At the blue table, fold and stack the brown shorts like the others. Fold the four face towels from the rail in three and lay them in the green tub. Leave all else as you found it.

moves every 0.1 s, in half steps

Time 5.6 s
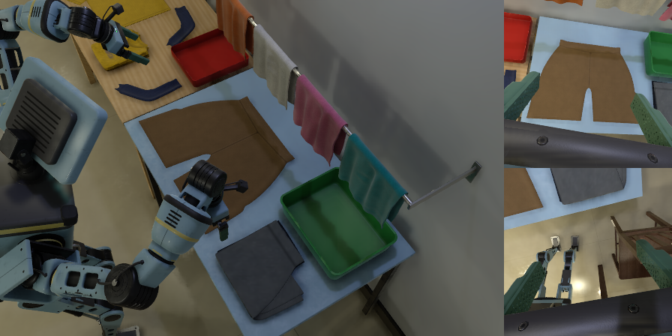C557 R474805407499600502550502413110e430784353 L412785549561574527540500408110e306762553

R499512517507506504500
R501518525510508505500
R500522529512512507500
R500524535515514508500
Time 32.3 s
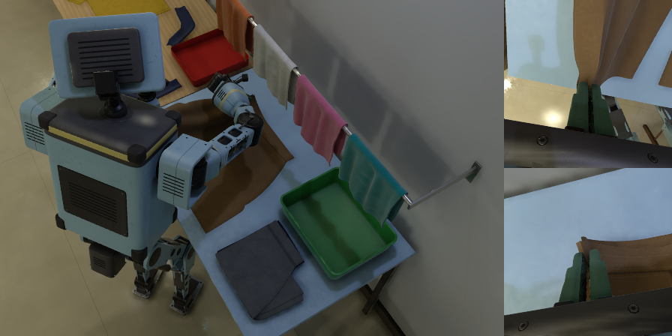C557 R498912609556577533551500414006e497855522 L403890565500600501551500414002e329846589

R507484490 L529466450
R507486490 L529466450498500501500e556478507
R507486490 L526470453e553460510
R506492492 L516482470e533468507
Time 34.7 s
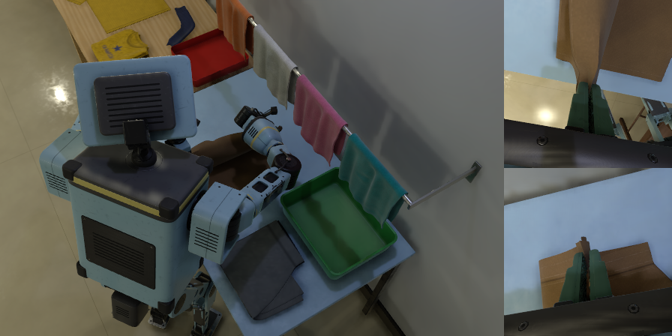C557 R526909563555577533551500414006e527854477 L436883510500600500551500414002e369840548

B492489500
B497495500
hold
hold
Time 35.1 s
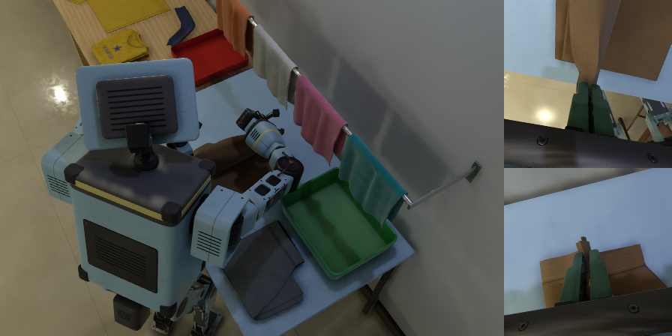C557 R527909561555577533551500414006e529854474 L437883508500600500551500414002e371840545

hold
hold
hold
hold
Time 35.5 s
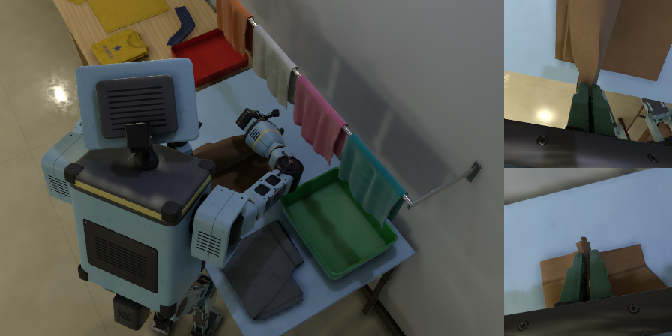C557 R527909561555577533551500414006e529854474 L437883508500600500551500414002e370840545

hold
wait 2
R500500500
R501504498502500501500 L505506490
R504510493505500503500 L516518470502500501500
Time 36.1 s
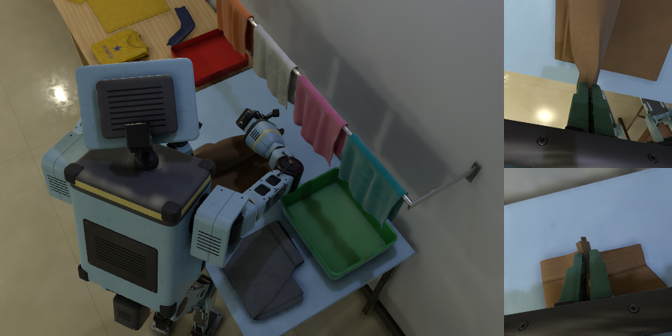C557 R527909561555577533551501414006e530854474 L438884508500600500551500414002e371840545

R509516487507500504500 L525526455506500505500
R509516487508500506500 L527526450506500505500
R509518487507500504500 L528526452505500503500
R505518488509500504500 L526526453505500503500e563494486
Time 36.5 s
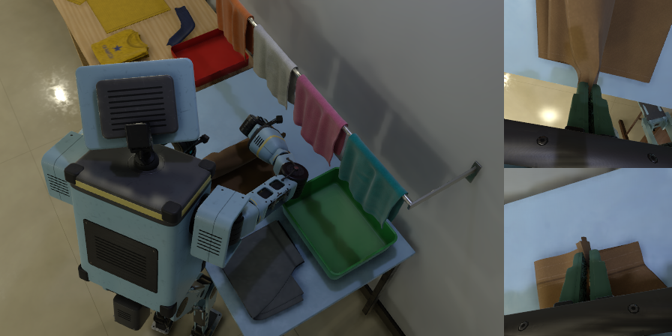C557 R529913558552577537551507414006e533856469 L444890498498600504551505414002e384844542

R507516490509500504500 L523530456505500503500e559484487
R506516492508500506500 L519534465505502503500e547500484
R506516492507500504500 L516540470505502503500e540516480
R504516493507500504500 L515542473505500503500
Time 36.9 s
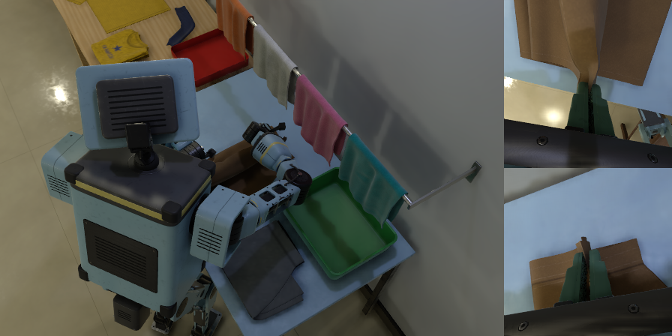C557 R530917556550576542550514415006e536859465 L448897490495600508550510414002e396844539

R504516493507500504500 L515542473505500503500
R504516493507500504500 L514542471506500505500
R505514494510500505500 L514542471507500504500
R506516492510500505500 L515540473507500502500
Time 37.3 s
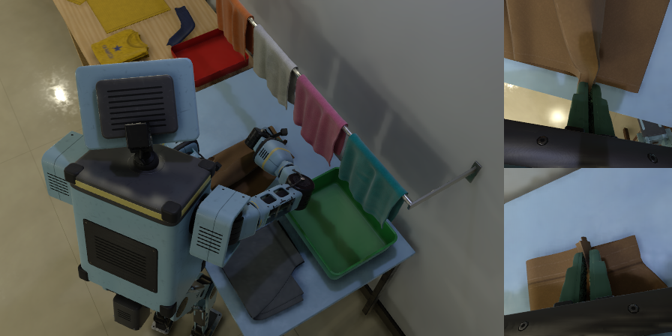C557 R531920554547575547550521416006e538861461 L452907484492599513550515415002e404849533

R506516492507500504500 L514544475505500503500
R503516495510500505500 L510548478506500505500
R503518495510500505500 L509552481507500504500
R503516495510500505500 L511554480507500504500
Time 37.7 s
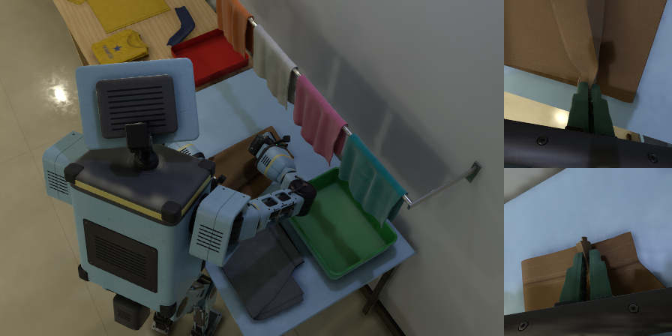C557 R532924553544573552549529418006e540864457 L455918479489598518550521416002e410855527

R503516495512500505500 L511554480507500504500
R505516494510500507500 L510554483507502504500e527520465
R503512497508500506500 L507540488507502504500
L502518493
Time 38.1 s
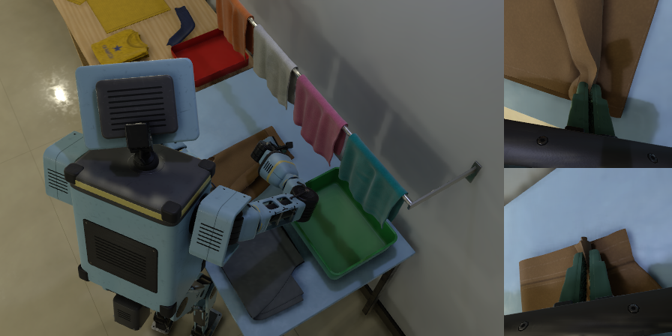C557 R532927552540572557547537420006e541866453 L457928475486596524548527417002e416860519

L499504498
hold
hold
hold
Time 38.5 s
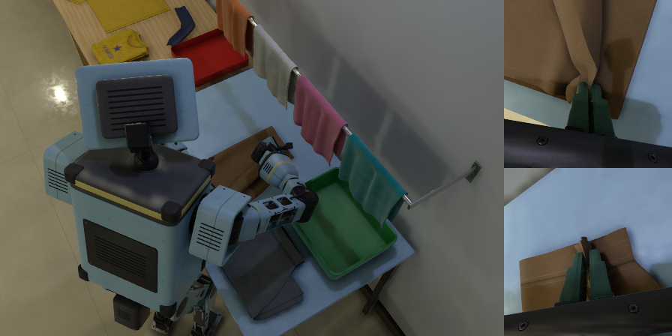C557 R532927552540571557547537420006e541866453 L457929475486596524548528417002e416860519

R502500499500500500510 L500500500500500500512
hold
hold
hold
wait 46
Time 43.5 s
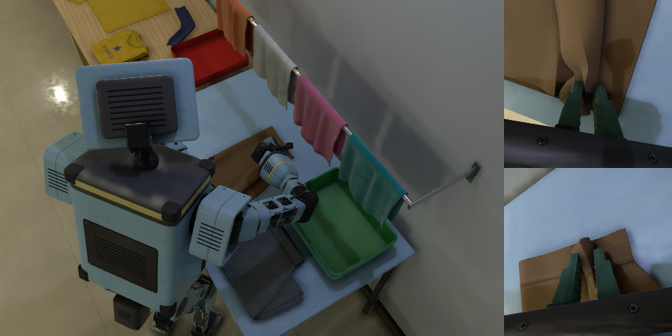C557 R532927552540571557547537420016e541866453 L457929475486596524548528417014e416860519

R501502498499500498500e502494506 L501502498498500499500
R507502490492500494500 L507502488490500495500
R513500482485500490500 L510502478485498490500
R512502478480500489500 L512502476482498489500
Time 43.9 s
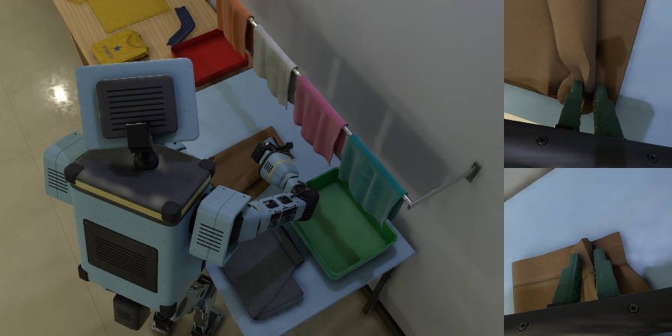C557 R534927549543573553549531418016e542864454 L459929472490598518550520416014e414861520

R512502476480500489500 L512502476481500491500
R514502477483500490500 L512502476481500491500
R514502477483502490500 L512502476482500489500
R514502475485502492500 L512500476485500490500
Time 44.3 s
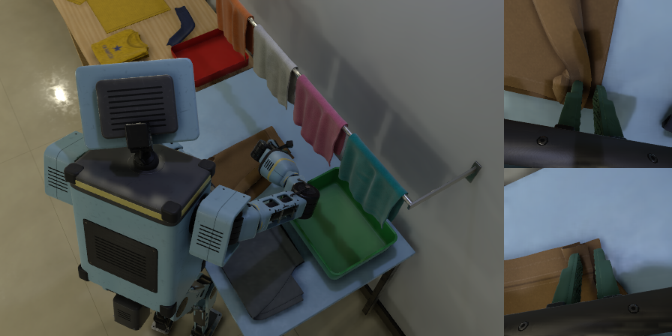C557 R537928544550576542550515415016e542863455 L461930467498600504551504414014e411864521

R512500476488500493500 L512500476487500491500
R514500477490500495500 L514500475487500491500
R514502477490500495500 L512500476487500491500
R514502477490500493500 L512500476486500494500
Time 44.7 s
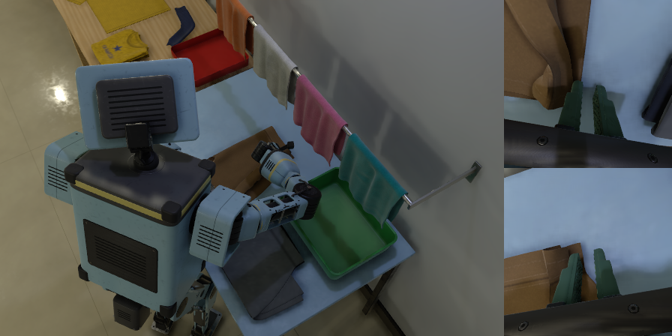C557 R540928539553577536551505414016e543862453 L464930462504600494551492414014e409867521

R511500480490500495500 L510498478488500495500
R507500488 L505498488494500495500
hold
R500500500 L500502500
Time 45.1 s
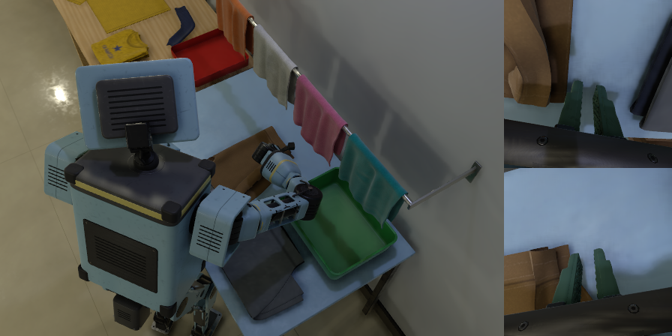C557 R541928536555577533551500414016e544862452 L465930459507599488550486415014e408868520

hold
hold
R486478489496500507503e512482499 L498474507501500502503e505480511
R470454477490500515504 L496448516503500503506
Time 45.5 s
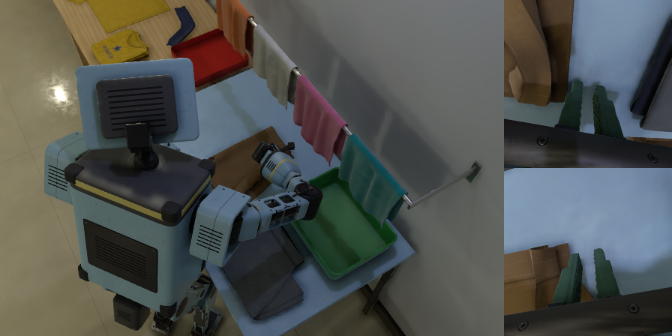C557 R540926535553578532551500414016e545860452 L465928459507599488550487415017e408867521

R465444473489500520500 L495438518
R464448471487500520505 L493442519503500503505
R458452469486500523500 L491448528505500503500
R453458466486500525505 L490458536507500504505
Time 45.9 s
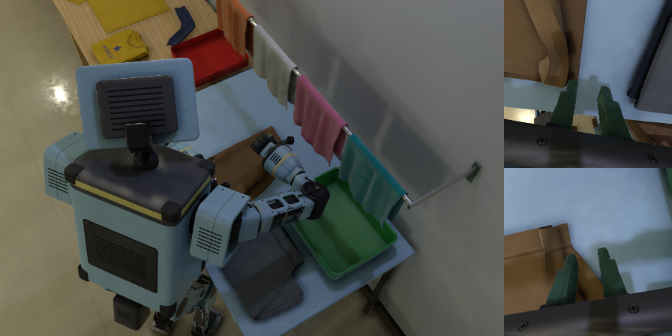C557 R532915529541588524551500414025e549855450 L463915464505600491551490414025e408860525

R448462465484500525500 L488462539506500505500
R448462463484500525505e510482497 L490462538506500505505
R448460463484500525500 L491462540507500504500
R448458465484500525505 L491460540505500503505
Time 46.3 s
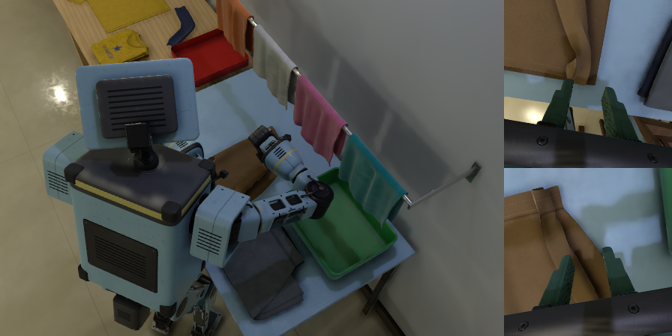C557 R521906521523596514551500414035e551851449 L461906473502600496551496414035e406853530

R448460465484500525500 L489460541505500503500
R451464466486502523500 L490464536506500505500
R470476477492502515500 L494478523
hold
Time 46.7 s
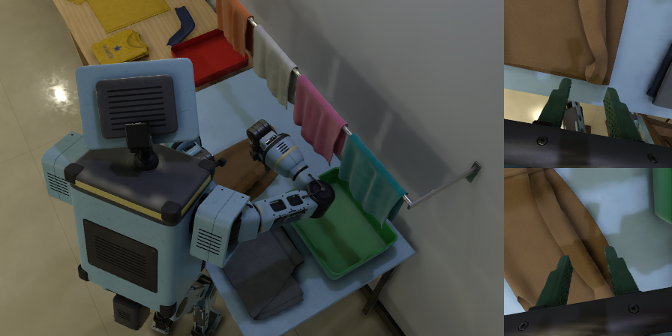C557 R512899514509599505551500414040e552850448 L459899480500600499551499414040e404848534

R499500498499500502500
hold
R499504504500500500508 L501504502502500499508
R501518518503500495500 L510518507e502498499
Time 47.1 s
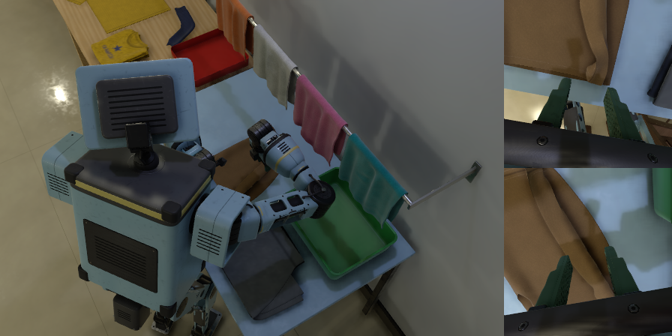C557 R512899514507600505551500414043e552850448 L459899480500600500551500414047e404848534

R502534535504500491513 L523532514500500500509
R502540543505500490500 L529540521
R504540543505500490508 L529542521500500500508
R503538541505500490500 L528538519
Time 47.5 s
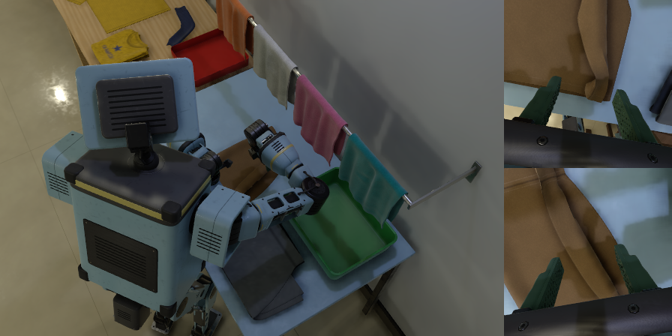C557 R512907522514599508550500414064e547854454 L465907484499600500551500414064e405850532

R502538541507500490508 L528538519499500498508
R502540543507498490500e478508525 L526540519
R503540541506498492500 L524540518
R503548526505500494500 L518550511
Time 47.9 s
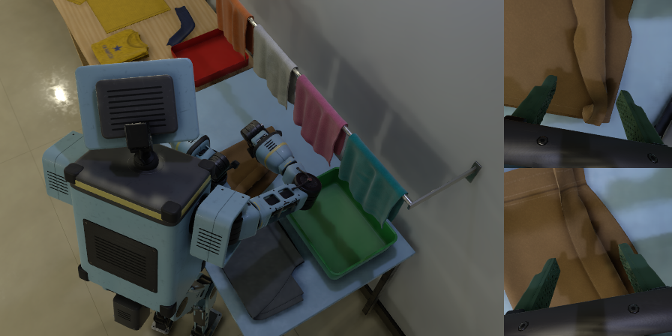C557 R513916532521597512551500414072e542856460 L471916488500600499551500414072e406854530

R503558512 L510562505
R504562505 L505564503502500499500
R504556505 L503558503
R502536501 L502536501e502512493
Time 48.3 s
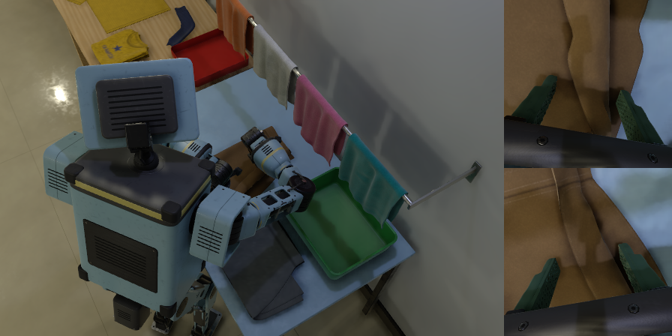C557 R513929534522597513551500414072e538862460 L472929489500600500551500414072e406860526

L502512499
R500500500
hold
hold
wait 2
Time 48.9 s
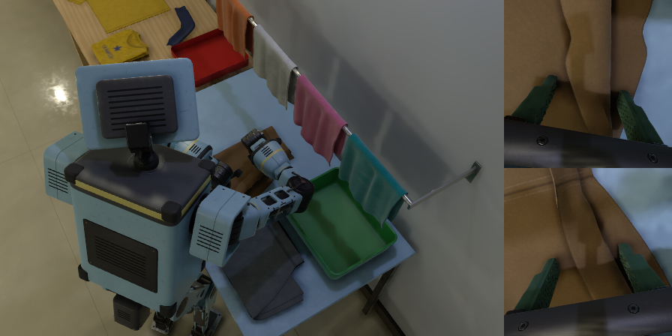C557 R513930534522597513551500414072e538863460 L472931489500600500551500414072e407860526

hold
R501500502
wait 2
R500500500
R502500493 L503500495
R510500483 L510500483
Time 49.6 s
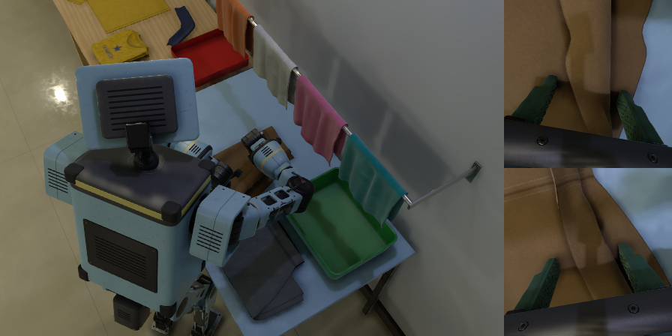C557 R514930534522597513551500414072e538863460 L472931489500600500551500414072e407860526

R518502476 L515500473
R519502474e521492479 L514500471
R517500474 L515500473
R517498474 L513500473
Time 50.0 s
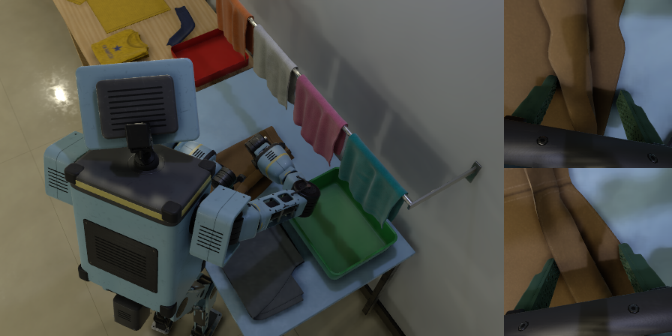C557 R518930528522597514551500414072e543861455 L476931483500600500551500414072e411862522

R517500474 L515500473
R517500474 L515500473
R518500476498500501489 L515500473500500500493
R517502478498500499500 L513500473
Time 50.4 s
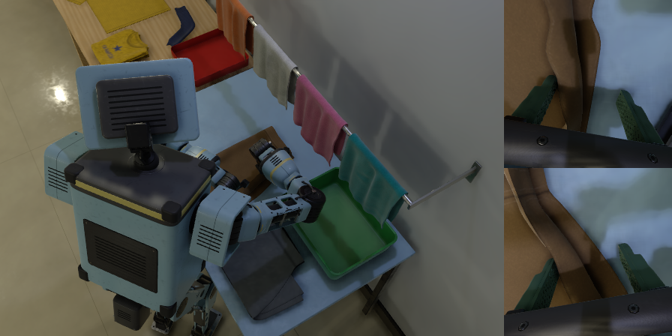C557 R521930523522597513551500414071e546861449 L479931478500600500551500414072e415863518

R515502479498500499485 L512500476500500500491
R516500477498500499500 L510500478
R517498478497500497489 L512500478500500500493
R517500478495500497500 L512500476
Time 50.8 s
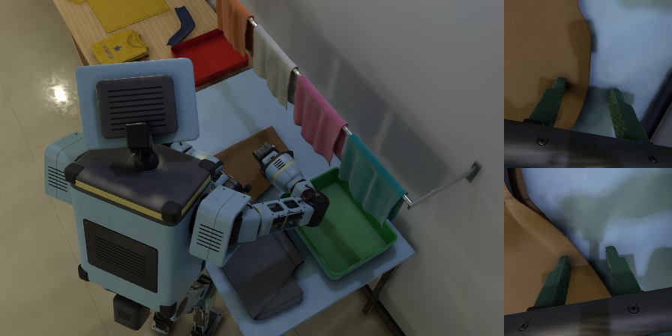C557 R525930518524596512551498414039e549860446 L482931472500600500551500414051e419863514

R513500482 L509500481
R506500492 Le494522485
L501500498e482538482
Le480542481
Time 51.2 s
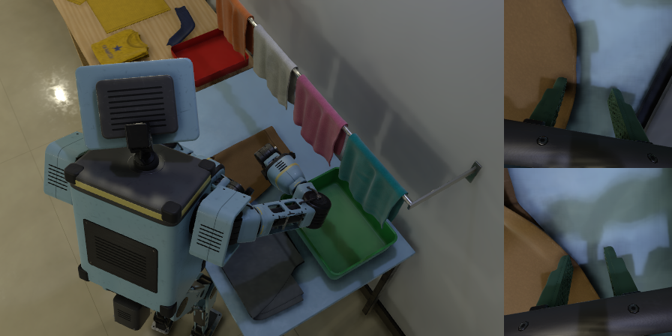C557 R527930516524597510551496414039e550859444 L483931469500600500551500414051e418868510

R500500500500500500489 L500500500500500500493e482540480
R507500494 L504500493e492528479
R512500484498500499500 L508500483
R510500485 L508500485
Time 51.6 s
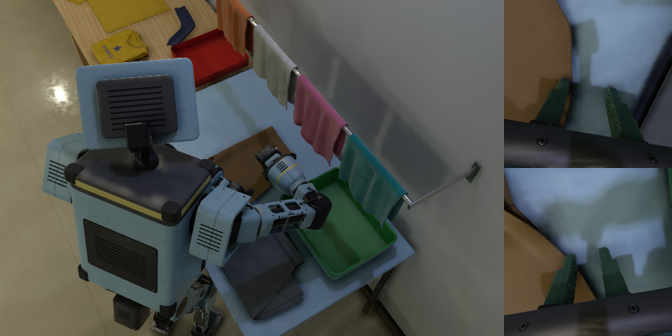C557 R528930514525596509551495414028e550859443 L484931467500600500551500414044e417874506

L504500493
hold
hold
hold
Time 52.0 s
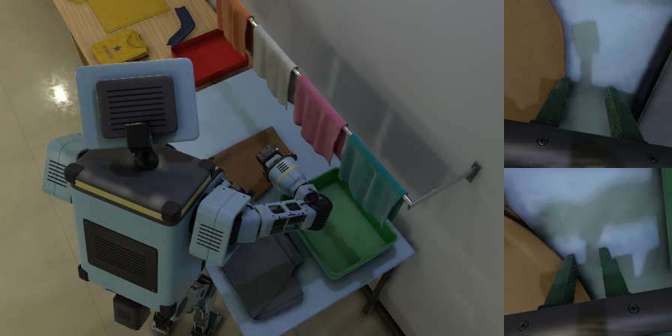C557 R528930513525597509551495414028e551859442 L484931467500600500551500414044e418874505

hold
R500478506504500499509 L490480503497500497503
R498456513508500498517 L482458503493500496506
R496446516510500497500e511476501 L478450504493500496500
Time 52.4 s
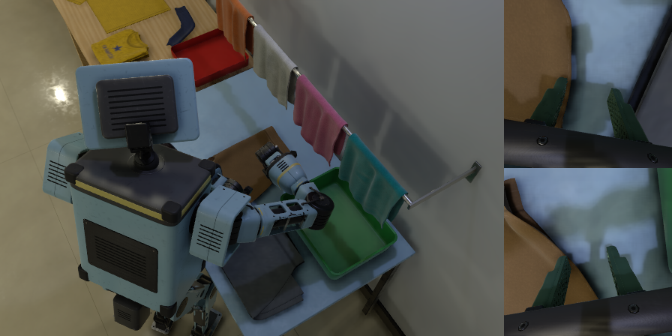C557 R528924515526596513551498414045e551858442 L482925467502600497551496414050e415873508

R497452518510500497507e508478506 L474452503493500496506
R499462534508500493500 L457460504495500497500
R498476551506500492507 L438470503496500499505
R497480561504500493500 L427474507496500499500
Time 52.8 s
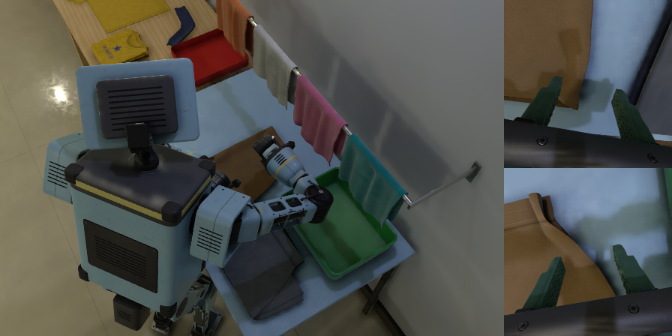C557 R528917524530594518551500414059e551855446 L471917468504600493551492414061e408874515

R497482561504500491507 L425476507496500499505
R499482561505500490500 L426476505
R499482554506500492500 L432476503498500501500
R499488534505500494500 L459484502
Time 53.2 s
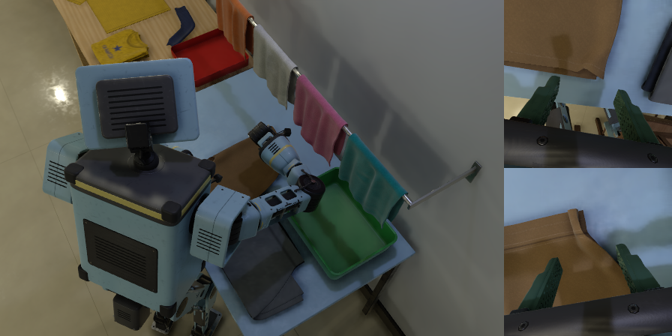C557 R527913536536591521551500414066e545854456 L456911469506599491551490415066e396875521

R500496513 Le492494509
hold
hold
hold
